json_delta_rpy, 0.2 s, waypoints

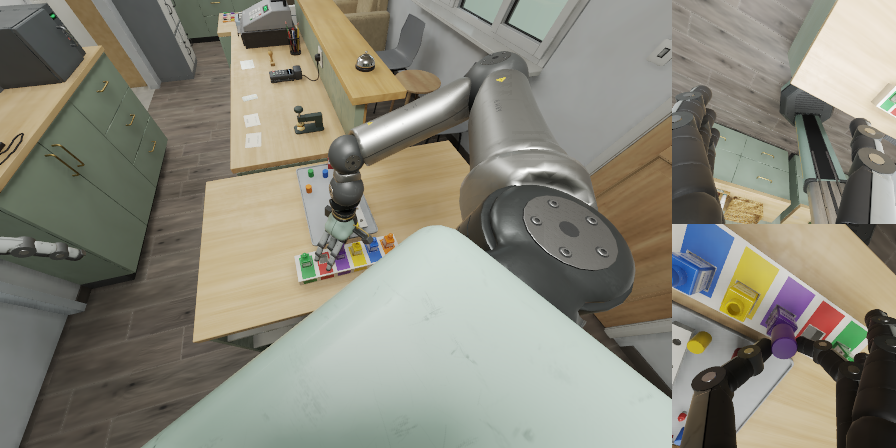R 353 -250 973, -2 7 -100, -23 97 8, 18, tips 0 -19 144, 23 81 144, 0 17 146, -23 79 145. L 491 269 1253, 0 0 -100, 0 -100 0, 126, tips 0 76 145, 23 -74 147, 0 -74 147, -23 -74 147. Base. Head -38 57. Camera 110 -43 1578, 43 -34 -84, -62 -79 0

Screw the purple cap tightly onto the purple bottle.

{"right": {"position": {"x": -0.1, "y": -0.3, "z": -0.7}, "rotation": {"roll": 0.0, "pitch": 0.1, "yaw": -27.5}, "grip": 0.03, "thumb": {"thumb_x": 0.0, "thumb_y": 16.9, "thumb_z": -6.6}, "index": {"index_x": 0.0, "index_y": -0.1, "index_z": 0.1}, "middle": {"middle_x": 0.0, "middle_y": -25.2, "middle_z": -11.1}, "ring": {"ring_x": 0.0, "ring_y": -0.2, "ring_z": 0.1}}, "left": {"position": {"x": 0.2, "y": 0.0, "z": 0.5}}, "base": {"forward": 0.0, "left": 0.1, "turn_left": 0.0}}
